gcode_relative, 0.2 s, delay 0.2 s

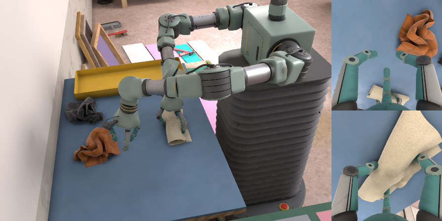R 463 58 16, 6 0 -100, -100 -3 -6, 96, tips 0 -30 146, 60 35 146, -60 35 146. L 670 231 111, 24 0 -97, 87 -45 21, 49, tips 0 32 147, 28 -16 146, -28 -16 146. Base. Camera 619 1151 961, -10 -78 -62, -98 16 -5

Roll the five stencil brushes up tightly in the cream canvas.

T1 G91 G1 X0.0 Y0.0 Z0.0 A0.0 B0.0 C0.0 S94.5
T2 G91 G1 X0.0 Y0.0 Z0.0 A0.0 B0.0 C0.0 S49.1
